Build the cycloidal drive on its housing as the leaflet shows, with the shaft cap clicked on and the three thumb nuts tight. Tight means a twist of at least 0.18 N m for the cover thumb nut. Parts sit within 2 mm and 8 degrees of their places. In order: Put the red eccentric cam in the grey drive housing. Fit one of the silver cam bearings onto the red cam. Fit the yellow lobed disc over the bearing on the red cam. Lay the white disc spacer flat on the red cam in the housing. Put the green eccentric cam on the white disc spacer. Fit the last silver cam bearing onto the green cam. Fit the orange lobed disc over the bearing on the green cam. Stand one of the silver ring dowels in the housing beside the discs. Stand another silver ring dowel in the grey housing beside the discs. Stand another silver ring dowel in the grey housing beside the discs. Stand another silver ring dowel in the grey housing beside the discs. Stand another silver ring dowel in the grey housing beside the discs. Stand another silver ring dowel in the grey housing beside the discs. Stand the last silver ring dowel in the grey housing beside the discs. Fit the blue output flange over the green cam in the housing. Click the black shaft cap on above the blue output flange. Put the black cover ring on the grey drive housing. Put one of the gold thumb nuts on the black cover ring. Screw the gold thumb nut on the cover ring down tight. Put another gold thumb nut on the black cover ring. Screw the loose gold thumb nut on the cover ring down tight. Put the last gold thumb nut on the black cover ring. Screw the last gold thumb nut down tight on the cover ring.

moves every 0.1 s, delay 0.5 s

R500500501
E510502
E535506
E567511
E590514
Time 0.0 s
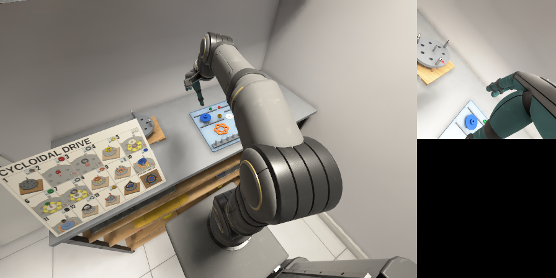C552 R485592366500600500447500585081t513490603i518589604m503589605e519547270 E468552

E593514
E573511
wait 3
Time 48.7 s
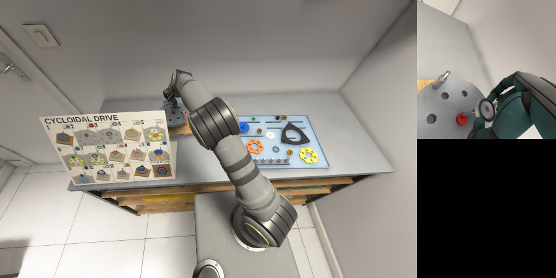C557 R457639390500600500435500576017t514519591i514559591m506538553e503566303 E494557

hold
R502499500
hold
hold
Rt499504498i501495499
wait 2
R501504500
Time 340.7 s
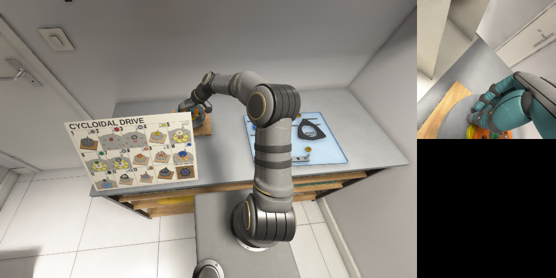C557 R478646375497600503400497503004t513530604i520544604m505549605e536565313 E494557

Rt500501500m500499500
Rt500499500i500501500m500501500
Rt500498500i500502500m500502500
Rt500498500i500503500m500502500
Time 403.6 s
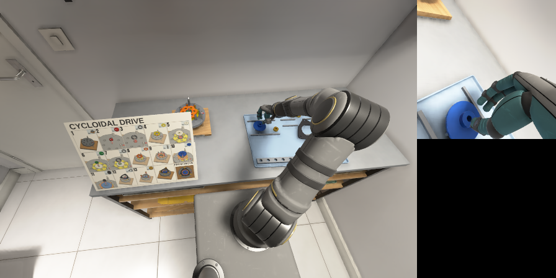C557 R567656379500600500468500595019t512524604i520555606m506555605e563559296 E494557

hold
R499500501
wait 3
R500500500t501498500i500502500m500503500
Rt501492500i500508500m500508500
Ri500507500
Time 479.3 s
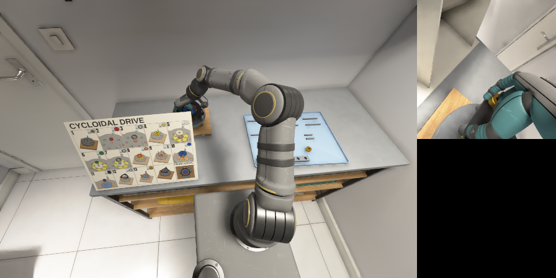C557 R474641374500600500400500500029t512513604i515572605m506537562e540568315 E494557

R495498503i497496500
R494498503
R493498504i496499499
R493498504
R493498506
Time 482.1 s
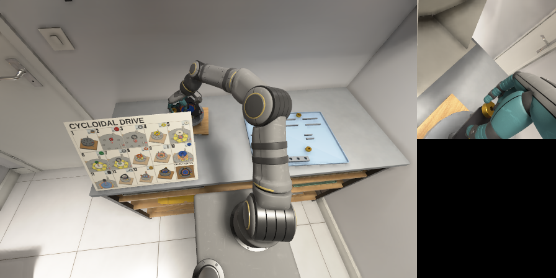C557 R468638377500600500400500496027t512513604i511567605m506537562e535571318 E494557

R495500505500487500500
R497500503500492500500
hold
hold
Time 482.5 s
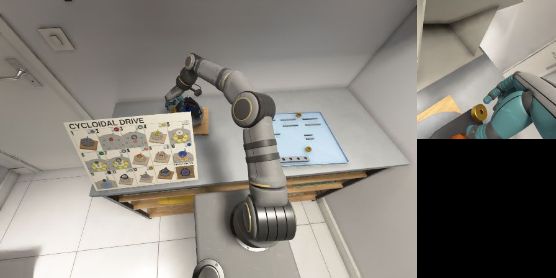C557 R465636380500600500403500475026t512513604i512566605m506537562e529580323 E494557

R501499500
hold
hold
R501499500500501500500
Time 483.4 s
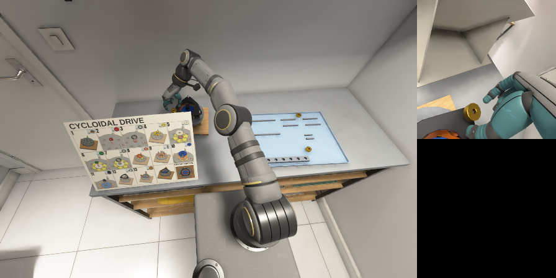C557 R463637382500600500409500458026t512513604i513566605m506537562e520593326 E494557

R504502497500524500500
R504501497500524501500
R504502498500522501500
R504503499500516500500
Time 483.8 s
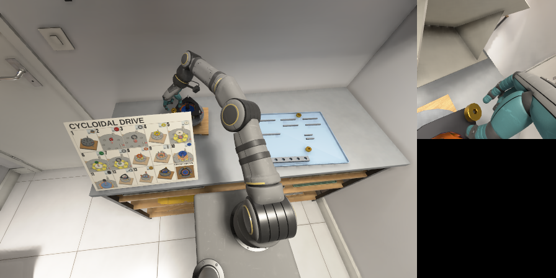C557 R463637382500600500405500469026t512513604i513566605m506537562e524587325 E494557

R504505499500510500500
R504506499500506500500
R504506500
R505505500500502500500
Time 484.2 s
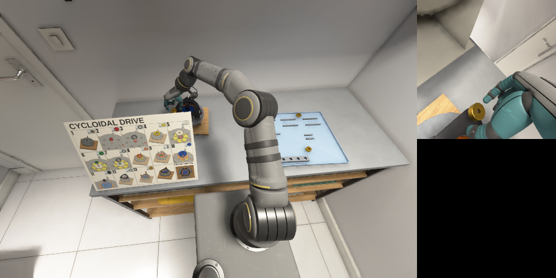C557 R464638381500600500400500496026t512513604i513566605m506537562e531577321 E494557

R505504501i500498500
R506502503
R506501505i500496500
R507501506i500494500
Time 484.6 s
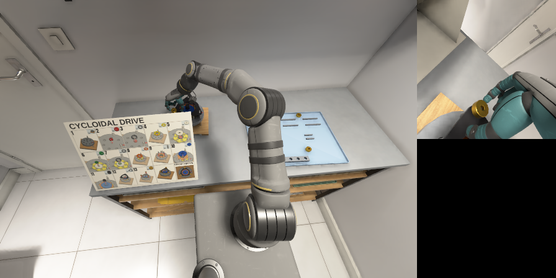C557 R465639381500600500400500508027t512513604i512567605m506537562e533572318 E494557

R508500507
R509500506i501492499
R509500505i501491499
R510500504i501489499
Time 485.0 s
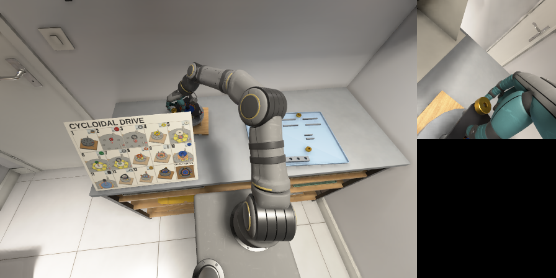C557 R466640381500600500400500509028t512513604i512570605m506537562e534572318 E494557

R501499499i502488499
Ri502488499
Ri503489499
Ri503491500
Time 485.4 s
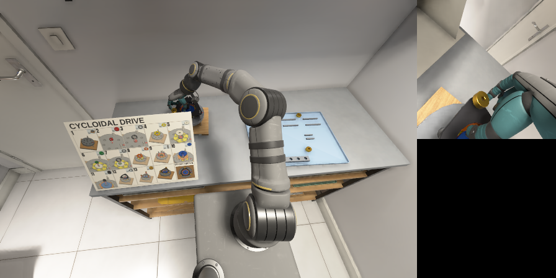C557 R468640383500600500400500509029t512513604i512571605m506537562e534573319 E494557

hold
hold
R499499500i503493500
R498499503499497500500
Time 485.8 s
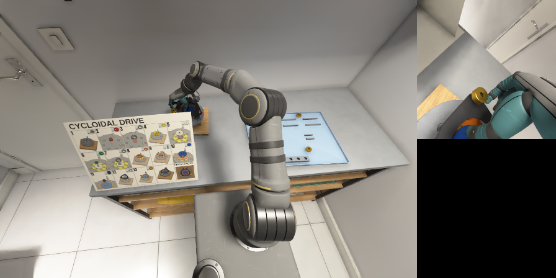C557 R466640382500600501400500509026t512513604i511565605m506537562e533573318 E494557

R493499505499491500500i503493499
R489500504499484500500i503495499
R486500499500479500500i502497499
R487500494500476501500i501501500
R490499490500477501500i500503501
R494499490500478500500i500504501
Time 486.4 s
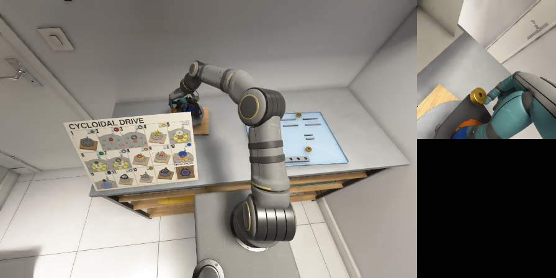C557 R465640383500600501400500509025t512513604i513563605m506537562e532573319 E494557

R497499491500482500500i498505500
R499499493500486500500i498504500
R500500495i498503500
R501500498500496500500
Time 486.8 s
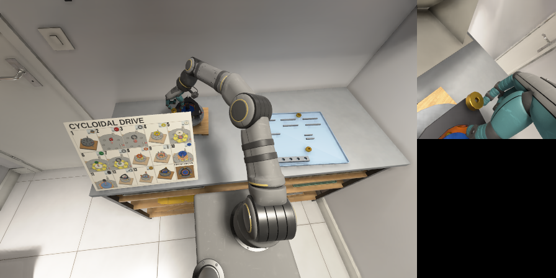C557 R461640383500600500401500490023t512513604i515559605m506537562e527581323 E494557

hold
R501499500
hold
hold
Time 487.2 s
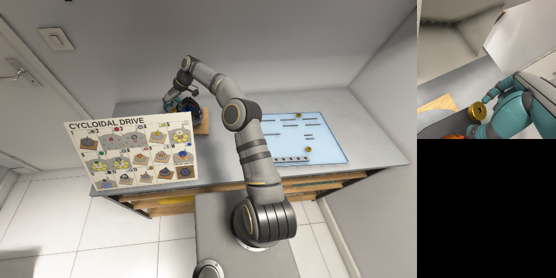C557 R462640382500600500405500469025t512513604i514564605m506537562e525587325 E494557

hold
R501500499t500503500i500497500
R502500499t500505500i500495500
Ri500495500
R502500500500501500500t500504500i500495500
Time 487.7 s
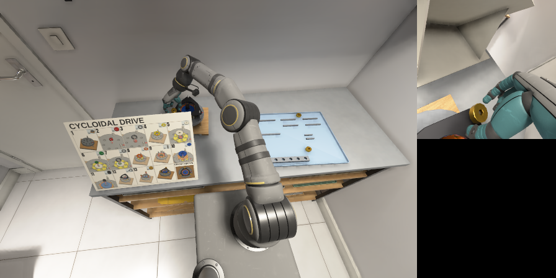C557 R462640381500600500406500466026t512513604i513565605m506537562e524588325 E494557

R502500500500505500500t500504500i500495500
R501500500500511500500i500495500
R501499500500515500500t500504500i500495500
R501499500500517500500t500504500i500495500
R501499500500518500500t500499500i500498500
R501499500500518500500t502512497i502487496m500500499
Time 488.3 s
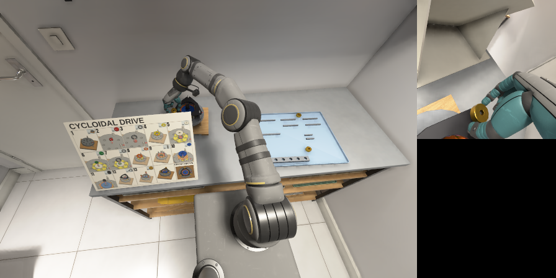C557 R462641381500600500406500466019t512517604i513560605m506537562e524588325 E494557

R502499500500518500500t503525491i504475489m500500497
R502499500500517500500t505534485i507467482
R502499500500512500500m500500497
R501499500500507500500t506533485i505467482m500500497
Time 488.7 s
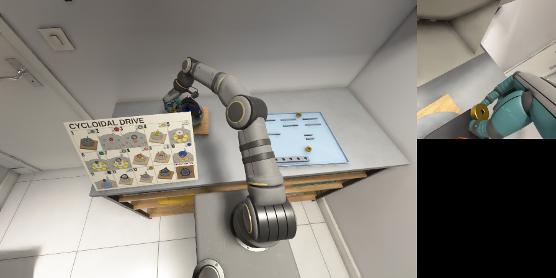C557 R462641381500600500402500479013t512520604i513555606m506537562e528583324 E494557

hold
Rm500500497
hold
hold
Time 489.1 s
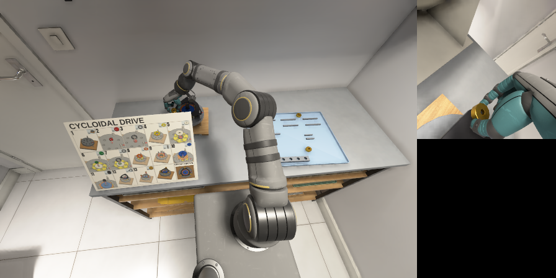C557 R462641381500600500400500499010t511523604i515553605m506537560e530576321 E494557

Rt502518494i503482493
Rt499500500i500499500m500500501
Rt500499500i500501500
Rt500499500i500501500
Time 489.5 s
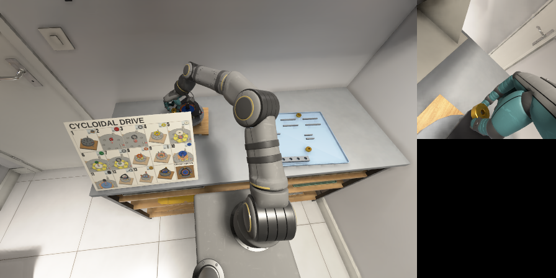C557 R462641381500600500400500505010t512523604i513553605m506537556e531575320 E494557

Rt500499500i500501500
Rt500498500i500502500
Rt500492500i500508500m500500502
Ri500510499m500501503
Rt501494500i500507500m499500505
hold
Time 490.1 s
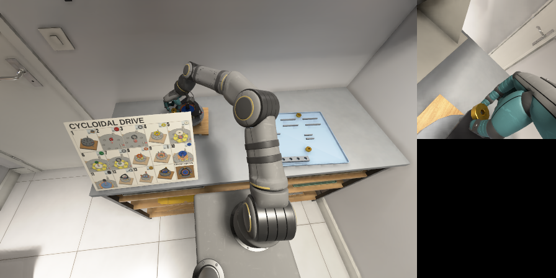C557 R462641381500600500400500505014t512521604i513556605m506537556e531575320 E494557

hold
Rm500500501
R504499500
R509498499
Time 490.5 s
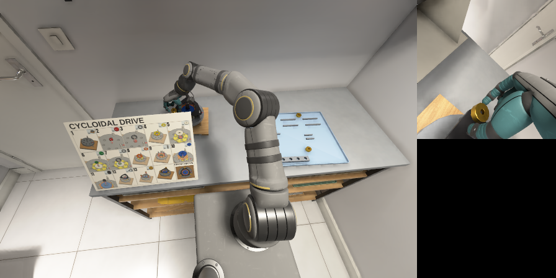C557 R462641381500600500400500505024t512514604i513564605m506537559e531575320 E494557

R512498499501500500500
R511498499
R509498502
R509499507
R511499510
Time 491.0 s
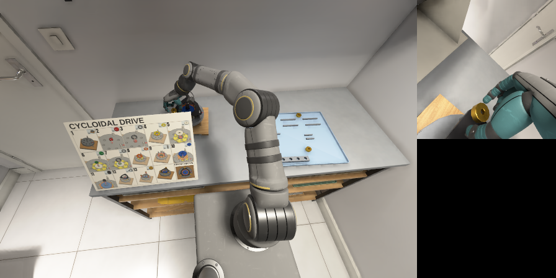C557 R463641381500600500400500505026t513512604i513566606m505537562e531575320 E494557

R514500511i500495499
R516500509i500493499
R517500505i501491499
R516499500t500501500i502489499
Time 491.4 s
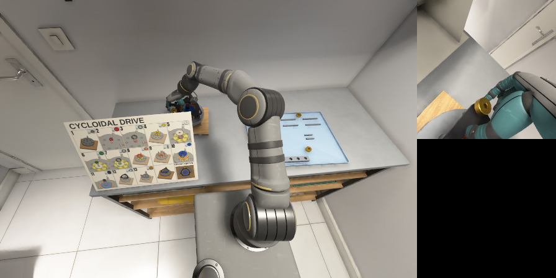C557 R466640381500600501400500505028t513512604i512569606m505537562e533573319 E494557

R514499495i502490500
R510499491
R506500489
R502500487i500503500
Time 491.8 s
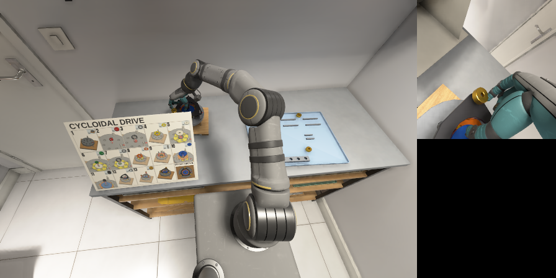C557 R467640383500600501400500504029t513512604i511571605m505537562e533574319 E494557

R498499486i499505500
R494499487
R490499489
R488500492i500505501
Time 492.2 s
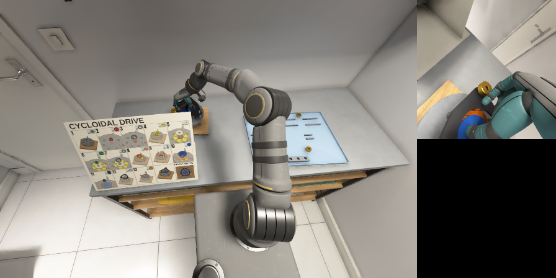C557 R473640383500600501400500505024t513513604i513561605m505537562e537573319 E494557

R486500496
R486500500i500507501
R487500504i499508501
R490500509i499509500
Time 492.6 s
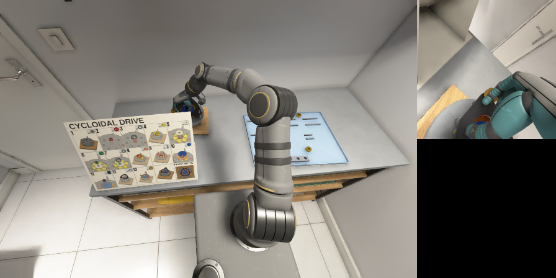C557 R472640378500600501400500505024t513513604i513562605m505537562e538570317 E494557

R494500513i498508500
R499500516
R504500516i498502500
R508500514i499498500
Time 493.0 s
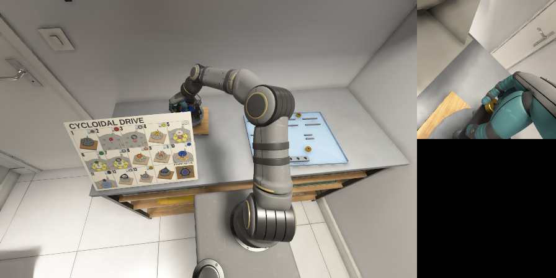C557 R468640377500600500400500504024t513513604i514562605m505537562e536569317 E494557

R511500512i499496500
R513500508i500494500
R515499505i501492500
R515499500i501491500
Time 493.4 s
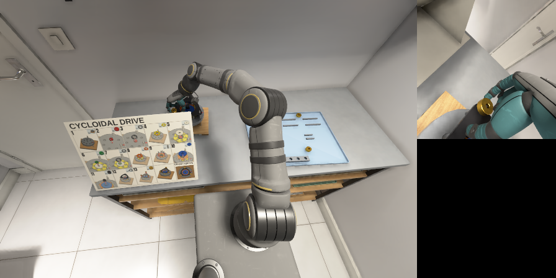C557 R466640380500600500400500504029t513513604i513572605m505537562e534572318 E494557

R513499495i502492500
R510499491i502494499
R506499488
R502500487i500501500
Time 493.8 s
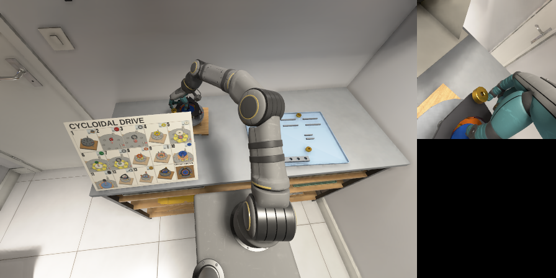C557 R469640384500600501400500505029t513513604i511572605m505537562e534575320 E494557

R498499486i500503501
R494500487
R490499489i500503500
R488500492i500504500
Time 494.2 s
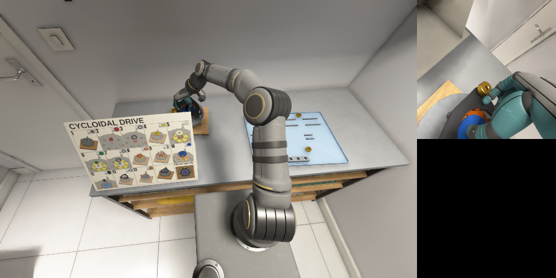C557 R473640383500600501400500505024t513513604i513563605m505537562e537573319 E494557

R486500496i499505500
R486500500i499507500
R487500505
R491500509i499508500
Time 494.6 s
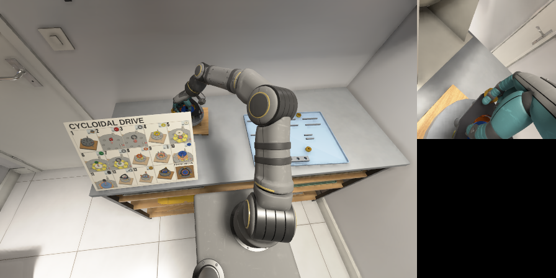C557 R472640378500600501400500505024t513513604i513562605m505537562e538570317 E494557

R495500513i498507501
R500500515
R504500516
R506500513i499498500
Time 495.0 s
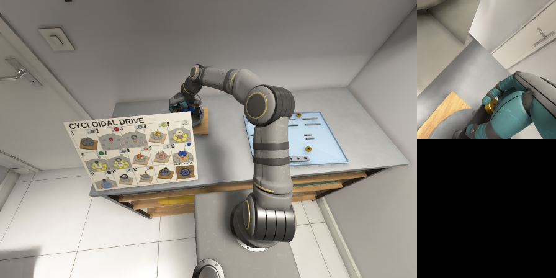C557 R468640377500600500400500504024t513513604i514563605m505537562e536569317 E494557

Ri499495500
Ri500494500
Ri501492500
Ri501491499
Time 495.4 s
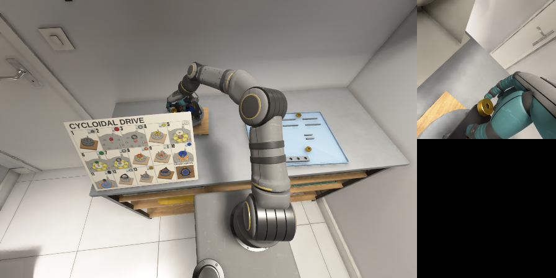C557 R466640380500600500400500504029t513513604i512572606m505537562e534572318 E494557

Ri502490499
R502499500i502490499
Ri502490499
R505499501i502489499
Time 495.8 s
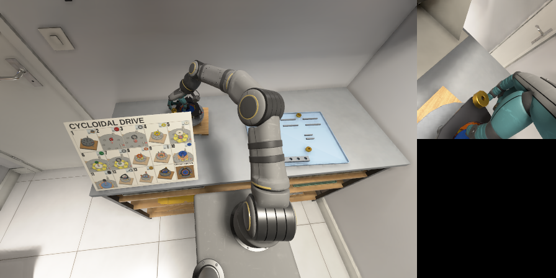C557 R467640383500600500400500505029t513513604i511572606m505537562e534574320 E494557

R509499503
R513499504i502488499
R516499503
R515499499i502488499
R513499494i502493500
R509499491i500501501
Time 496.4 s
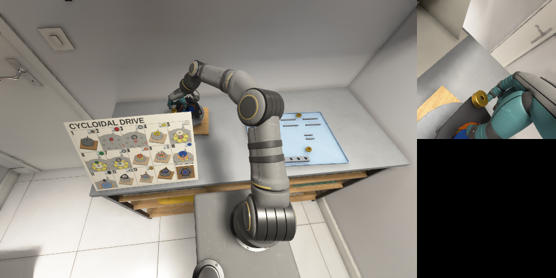C557 R466640382500600501400500504028t513513604i512569605m505537562e532574319 E494557

R507499489i499507501
R502500487i499507501
R498499487i499505500
R494500487
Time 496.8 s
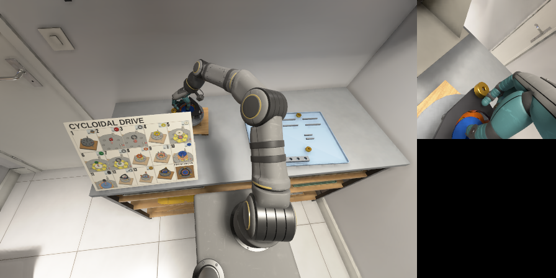C557 R472640384500600500400500505022t513513604i514558604m505537562e535574320 E494557

R490499489i500503500
R488500492i500505500
R486500496
R486500500i500507501
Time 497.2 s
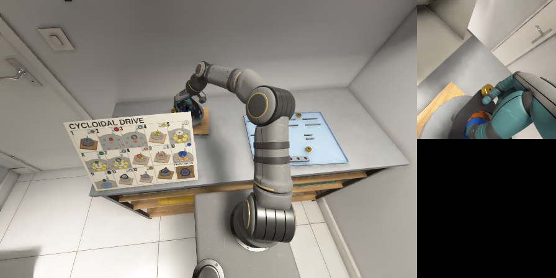C557 R473640381500600501400500505024t513513604i513563605m505537562e538571318 E494557

R487500504i499509501
R491500509
R494500513i498507500
R499500515i498505500
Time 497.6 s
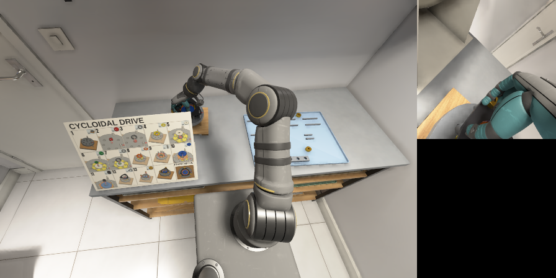C557 R470640377500600501400500505023t513513604i513561605m505537562e537569316 E494557

R503500516i498502500
R508500514i499498500
R511500512i499496500
R514500509i500494500
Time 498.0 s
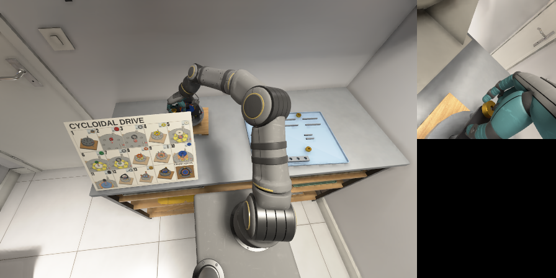C557 R467640378500600500400500504026t513513604i514567606m505537562e535571317 E494557

R516499506i500492499
R516499501i501491499
R513499495i502492499
R509499491i502495500
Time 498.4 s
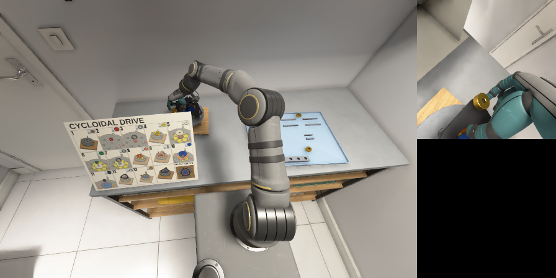C557 R467640382500600500400500504029t513513604i512573605m505537562e534574319 E494557

R506500488
R502500487i500501501
R499500487i500503501
R494499487
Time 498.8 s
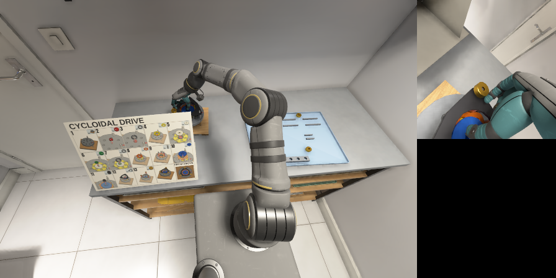C557 R470640383500600501400500504026t513513604i511566605m505537562e534574319 E494557

R490499489i500503500
R487500491i500504500
R486500496i499505500
R486500500i499507500
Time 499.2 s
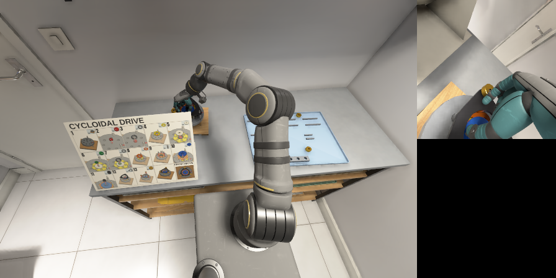C557 R473640381500600501400500505024t513513604i513563605m505537562e538571318 E494557

R487500505i499508500
R491500507i499508500
Ri498507500
hold
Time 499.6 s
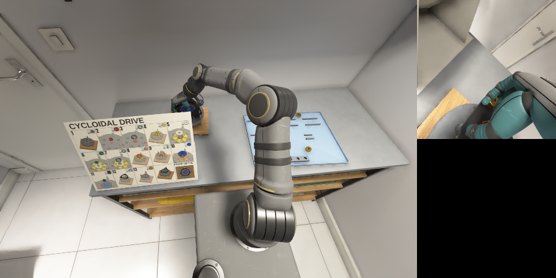C557 R470640377500600501400500505023t513513604i513561605m505537562e537569316 E494557

hold
Ri499499501
Ri500498501
R500500501i500496500
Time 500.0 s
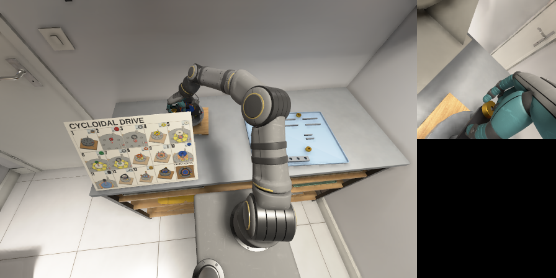C557 R467640378500600500400500504026t513513604i513567605m505537562e535571317 E494557

R500500503i500495500
R500501505i500495500
R501501507i500495500
R501501509499501500500i500495500
R503501509
R504500509i500494499
